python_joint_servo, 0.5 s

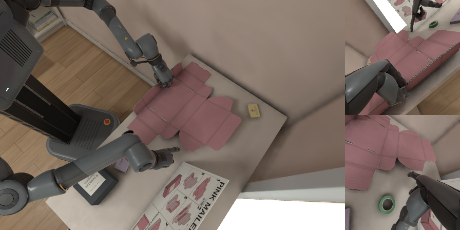R joints 50 40 -56 82 56 -64 10, 644 -139 42, -18 -19 -96, 79 56 -26, 96, tips 15 -30 113, 33 142 96, 6 40 65, -13 38 59. L joints 19 58 -39 109 47 -50 17, 563 219 37, -2 0 -100, -87 49 1, 0, tips 17 -30 123, 23 -44 123, 6 -44 122, -13 -48 121. Torso joints 615. Base. Camera 724 -257 878, -8 37 -92, 97 25 1
right.servo_j([0.865, 0.692, -0.978, 1.426, 0.981, -1.121, 0.183])
right.gripper.move(0.096)
right.move_thumb(0.015, -0.030, 0.113)
right.move_index(0.033, 0.142, 0.096)
right.move_middle(0.006, 0.040, 0.065)
right.move_ring(-0.013, 0.038, 0.059)
left.servo_j([0.339, 1.004, -0.680, 1.902, 0.822, -0.870, 0.291])
left.gripper.move(0.000)
left.move_thumb(0.017, -0.030, 0.123)
left.move_index(0.023, -0.044, 0.123)
left.move_middle(0.006, -0.044, 0.122)
left.move_ring(-0.013, -0.048, 0.121)
torso.move(0.615)
base.move(0.000, 0.000, 0.000)

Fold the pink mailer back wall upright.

right.servo_j([0.867, 0.597, -1.020, 1.352, 0.793, -1.124, 0.447])
right.move_thumb(0.015, -0.031, 0.114)
right.move_index(0.033, 0.142, 0.097)
right.move_ring(-0.013, 0.037, 0.060)
left.servo_j([0.343, 0.999, -0.688, 1.891, 0.825, -0.875, 0.286])
left.gripper.move(0.001)
left.move_thumb(0.021, -0.057, 0.113)
left.move_index(0.022, -0.029, 0.114)
left.move_middle(0.006, -0.038, 0.119)
